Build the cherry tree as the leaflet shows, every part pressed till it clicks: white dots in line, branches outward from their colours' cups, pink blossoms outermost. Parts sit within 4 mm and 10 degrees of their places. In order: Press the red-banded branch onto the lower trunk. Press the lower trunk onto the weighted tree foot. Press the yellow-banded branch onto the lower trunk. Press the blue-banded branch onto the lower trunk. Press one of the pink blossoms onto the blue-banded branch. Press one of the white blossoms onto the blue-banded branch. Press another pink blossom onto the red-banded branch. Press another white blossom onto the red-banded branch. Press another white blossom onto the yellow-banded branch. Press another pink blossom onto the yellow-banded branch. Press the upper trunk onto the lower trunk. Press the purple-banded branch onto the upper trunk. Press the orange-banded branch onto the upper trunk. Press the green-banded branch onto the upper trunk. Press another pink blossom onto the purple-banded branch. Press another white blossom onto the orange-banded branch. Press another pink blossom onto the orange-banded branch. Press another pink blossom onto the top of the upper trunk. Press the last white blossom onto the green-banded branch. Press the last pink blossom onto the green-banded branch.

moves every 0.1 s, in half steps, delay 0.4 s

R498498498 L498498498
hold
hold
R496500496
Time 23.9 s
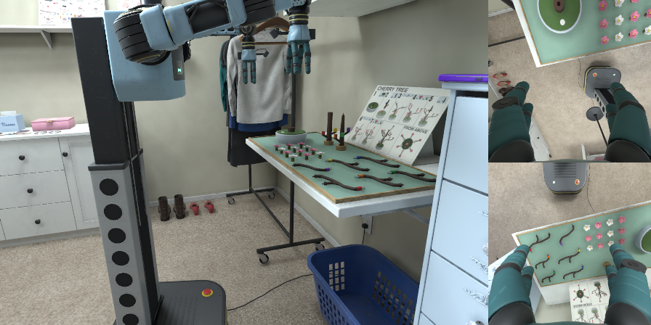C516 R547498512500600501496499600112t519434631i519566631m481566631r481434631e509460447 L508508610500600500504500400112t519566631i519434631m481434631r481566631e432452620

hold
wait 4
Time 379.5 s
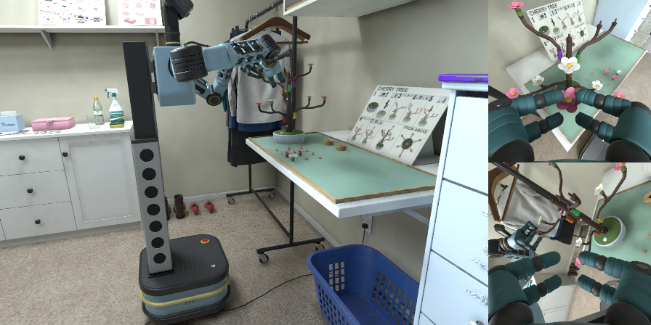C516 R531503573514542590541580456021t519482609i519519609m481518609r481481609e464492477 L526504636568561461450500413014t519515608i519485608m481484609r481515609e459529695

L515490489
L508486496
L502486500
L498490502
hold
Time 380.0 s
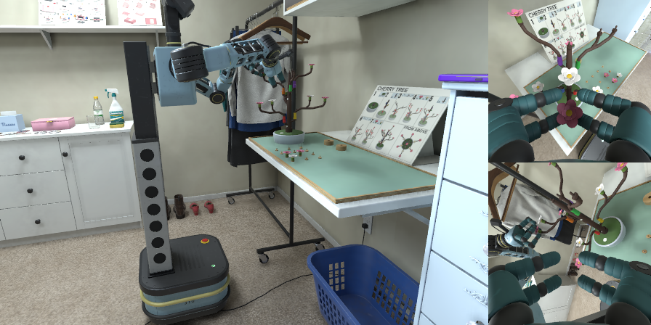C516 R531503573514542590541580456021t519482609i519519609m481518609r481481609e464492477 L531501633568562461450500413016t519516610i519484609m481484609r481515609e463526693

hold
hold
R500516494498496494500 L496504502t500503499i500498500m500498499r500502499
R505534488495492486500 L494512502r500503498
R509558480489484479500 L492512504t500502500i500498500m500498499r500503499
R513574475485480473500 L486508507m500499500
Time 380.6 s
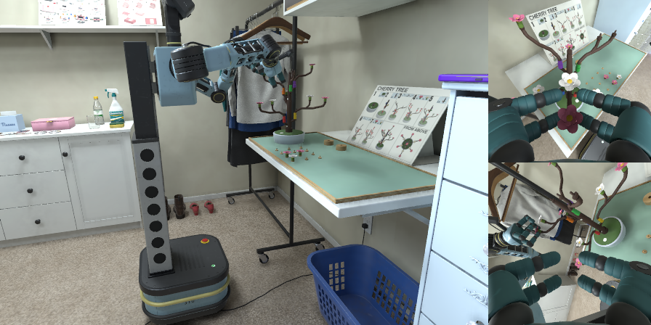C516 R531503573514542590541580456021t519482609i519519609m481518609r481481609e464492477 L532500633568561461450500413016t519516610i519484609m481483610r481516610e464526692

R513584473481478471500 L477502515r500500501
R513586471481478469500 L467496521
R513586471481476467500 L465478522500502498500
R513588469481476467500 L469462525502504494500
R515588469481476469500 L477464531505510482500
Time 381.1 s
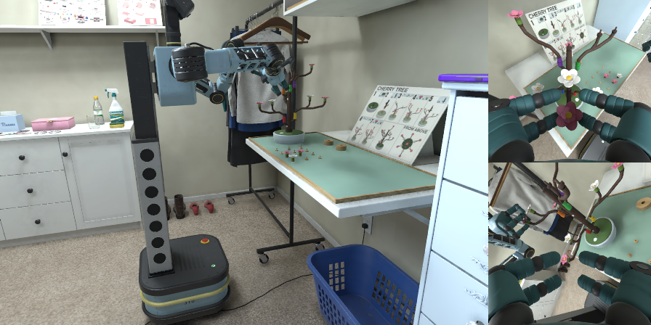C516 R534516568511546588557569456021t519482609i519519609m481518609r481481609e465492477 L530502634568561461450500413020t519518609i519482609m481481609r481519609e462527693

R515588469481476469500 L480478541507518472500
R513586469481476469500 L482496547510522464500
R511588468481476467500 L482506551510524462500
R511586468481476467500 L484512549512522460500
R513586467481476467500 L484516547512522460500
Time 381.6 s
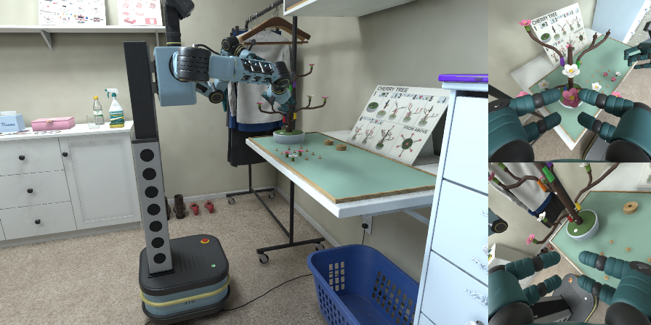C516 R538535561507555583579548462021t519482609i519519609m481518609r481481609e468492478 L524496640571556458446507416020t519518609i519482609m481481609r481519609e458528698

R513586467481476469500 L484518547512522460500
R513584467481478469500 L482522547512522460500
R511580470481478471500 L480524547510520458500
R509572472483480473500 L476526545510518458500
R507558478487484477500 L474526543512516456500
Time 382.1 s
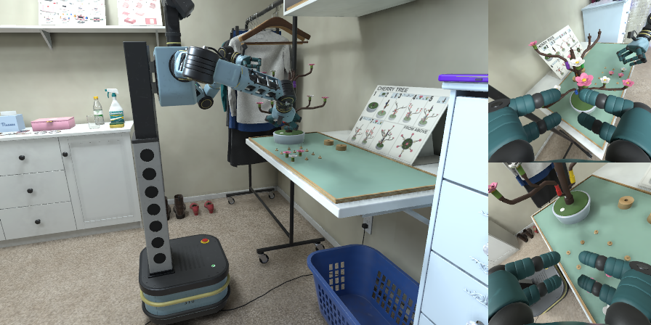C516 R541556553507564576595520475021t519482609i519519609m481518609r481481609e473493479 L521499651577537448437533430020t519518609i519482609m481481609r481519609e439537703

R505544482489488483500 L472528541512516456500
R502524490492494490500 L472530539512516456500
L470532539510514458500
L468534539510514456500
L466534539510514456500
